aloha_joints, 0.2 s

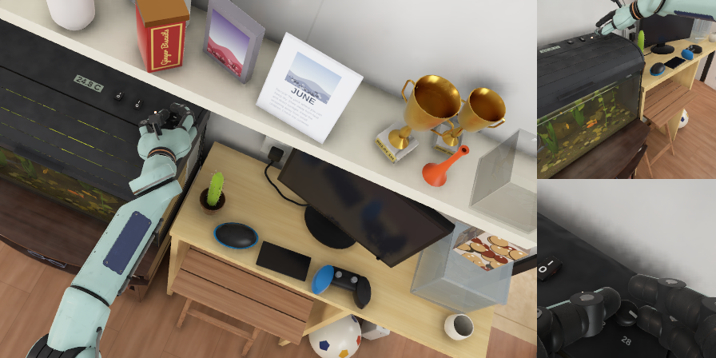R joints -43 55 -59 58 50 36 23, 918 -23 1138, 83 26 -49, 42 -87 26, 9, tips 0 -17 175, 15 11 175, -15 19 178. L joints -27 -39 -27 113 -4 67 20, 390 316 1263, 67 -63 -39, -65 -75 8, 152, tips 0 92 177, 15 -91 178, -15 -91 178. Torso joints 389. Camera 334 -268 2243, 43 -2 -90, 35 -92 19
[-0.466, -0.684, -0.470, 1.977, -0.069, 1.166, 0.350, 1.00, 0.000, 0.092, 0.177, 0.015, -0.091, 0.178, -0.015, -0.091, 0.178, -0.758, 0.968, -1.031, 1.019, 0.880, 0.626, 0.406, 0.06, 0.000, -0.017, 0.175, 0.015, 0.011, 0.175, -0.015, 0.019, 0.178, 0.389]

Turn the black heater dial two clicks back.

[-0.465, -0.682, -0.470, 1.975, -0.070, 1.166, 0.351, 1.00, 0.000, 0.092, 0.177, 0.015, -0.091, 0.178, -0.015, -0.091, 0.178, -0.634, 0.899, -0.842, 1.007, 0.927, 0.681, 0.136, 0.00, 0.000, -0.009, 0.172, 0.015, 0.010, 0.175, -0.015, 0.007, 0.174, 0.389]
